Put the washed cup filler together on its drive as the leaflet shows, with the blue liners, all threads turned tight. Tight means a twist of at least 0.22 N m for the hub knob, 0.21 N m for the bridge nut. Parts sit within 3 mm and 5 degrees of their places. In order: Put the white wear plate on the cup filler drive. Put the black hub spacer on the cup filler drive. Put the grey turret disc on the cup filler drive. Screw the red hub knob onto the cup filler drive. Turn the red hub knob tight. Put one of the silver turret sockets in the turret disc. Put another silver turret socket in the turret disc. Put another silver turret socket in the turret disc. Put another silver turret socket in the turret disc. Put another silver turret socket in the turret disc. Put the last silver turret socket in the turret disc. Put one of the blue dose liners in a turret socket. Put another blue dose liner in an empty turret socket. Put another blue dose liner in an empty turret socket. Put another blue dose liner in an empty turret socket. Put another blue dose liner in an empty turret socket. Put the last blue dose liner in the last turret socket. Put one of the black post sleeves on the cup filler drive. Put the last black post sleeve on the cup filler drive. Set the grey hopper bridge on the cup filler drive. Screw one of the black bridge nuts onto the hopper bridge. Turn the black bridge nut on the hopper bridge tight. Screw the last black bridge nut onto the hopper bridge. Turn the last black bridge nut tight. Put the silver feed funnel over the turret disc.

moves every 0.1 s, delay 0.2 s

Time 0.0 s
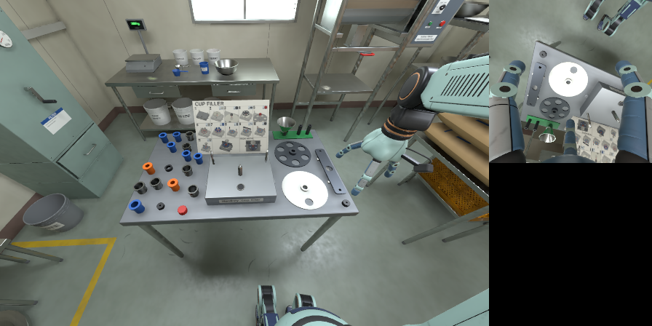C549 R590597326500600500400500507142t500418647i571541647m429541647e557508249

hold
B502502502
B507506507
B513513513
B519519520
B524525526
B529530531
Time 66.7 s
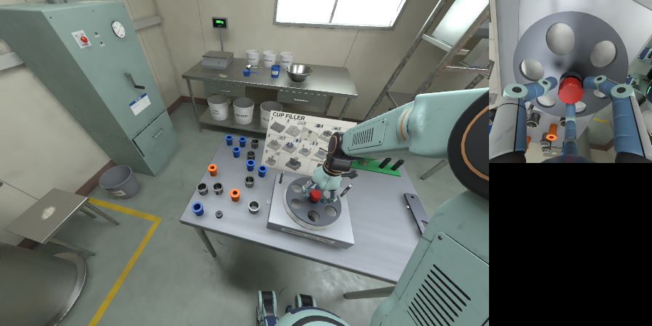C549 R571638331500600500456500410048t500468646i528516646m472516647e559516268

Rt500511500i490494500m510494500
hold
Rt500501500i498499499m503498499
Rt500503498i495497497m506496496
Rt500508496i490494495m511493494
hold
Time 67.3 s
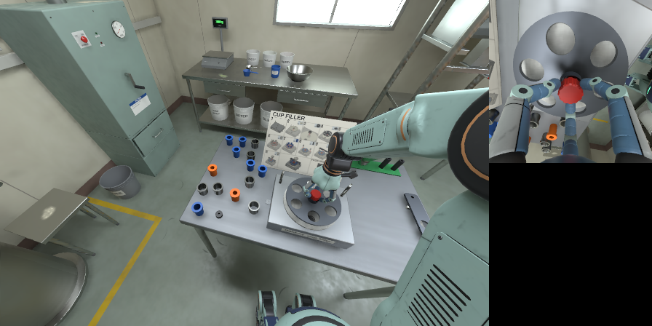C549 R571638331500600500456500410037t500473647i522513647m477514647e559516268

R500499500500512500500
R500499500500534500500
R500499500500549500500
R500499500500554500500t500508497i490495496m511492495
R500499500500555500500t500509497i489495496m512492495
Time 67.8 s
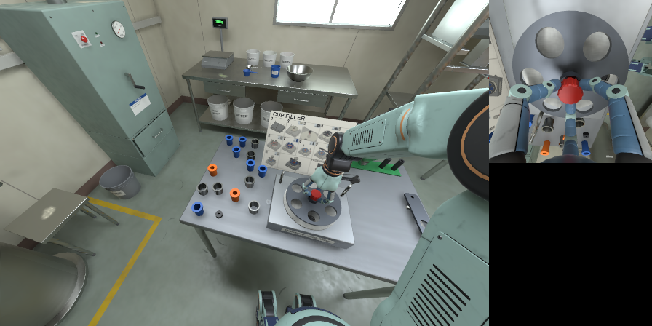C549 R571638331500600500429500429034t500475646i521512646m478513646e559516268

R500499500500556500500
R500499500500556500500i489494495m511491495
R500499500500555500500i488494495
R501499500500556500500
R501499500500556500500
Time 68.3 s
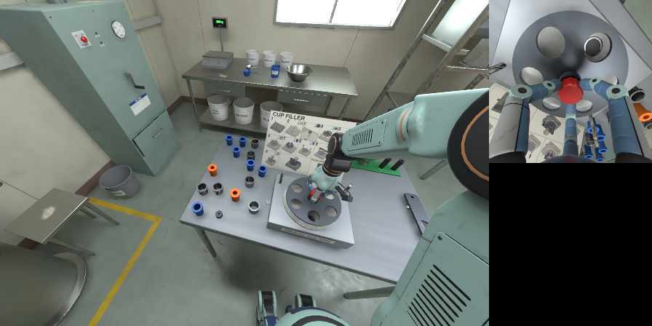C549 R570638331500600500403500524034t500475646i522512646m478513646e559516268

R501499500500556500500
R501499500500555500500
R501499500500556500500
R501499500500555500500
R501499500500555500500
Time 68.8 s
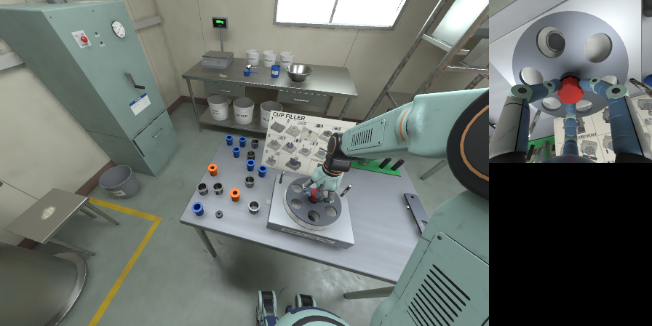C549 R571638331500600500472500596034t500475646i522512646m479513646e559516268

R501499500500556500500
R501499500500555500500
R501499500500555500500t500509496i488496495m510490495
R501499500500555500500
R501499500501555500500
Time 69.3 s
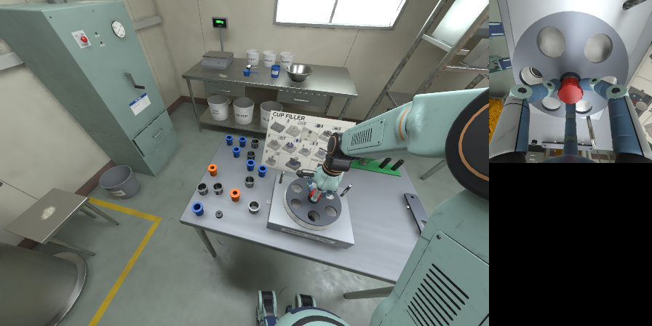C549 R571638331500600499568500573034t500475646i522511646m479513646e559516268

R500498499501556500500
R500498499500556500500
R500499500500556500500
R500498500500555500500
R500498499500555500500
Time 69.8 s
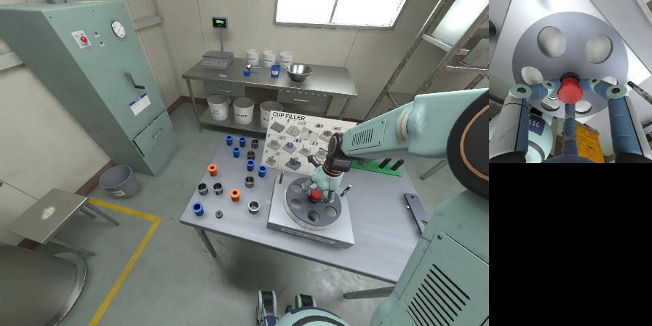C549 R571638331500600500598500479034t500474646i521511646m478512646e559516268

R500499500500555500500
R500498500500556500500
R500498500500555500500
R500498500500543500500
R500498500500521500500i490494496
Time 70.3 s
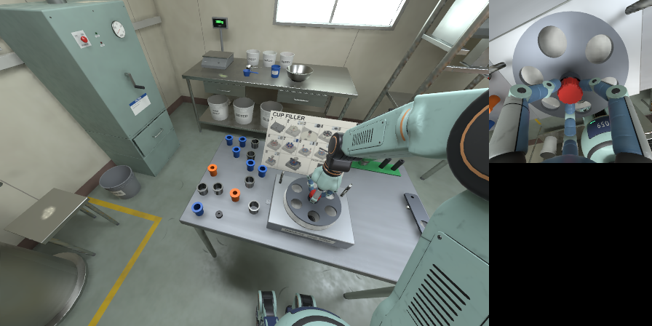C549 R571638331500600500532500405034t500474646i521512646m478512646e559516268

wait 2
Rt500507497i492496497m508493496
Rt500502499i497499499m503498499
Rt500499500i501501500m499501500
Rt500497500i503501500m497501500
Rt500495500i504502500m496502500
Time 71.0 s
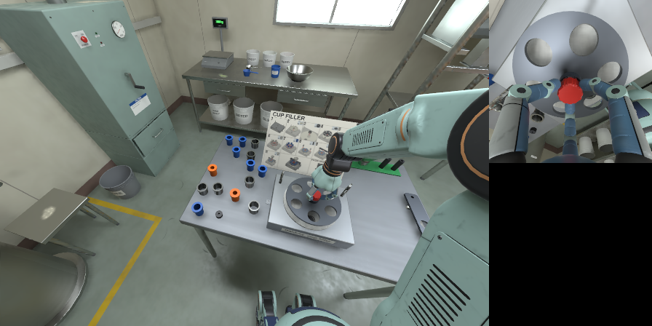C549 R571638331500600500504500400036t500474646i522512646m476513647e559516268

hold
Rt500498500i503502500m497502500
Rt500499500i503502500
R500501500500497500500t500499501
R500500500500477500500m500501500
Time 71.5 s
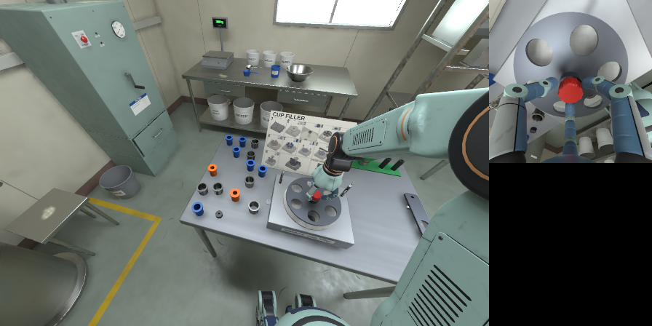C549 R571638331500600500504500400045t500469646i526515646m472515647e559516268

R500500500500456500500
R500500500500446500500
R500500500500444500500
R500500500500445500500
R500500500500445500500
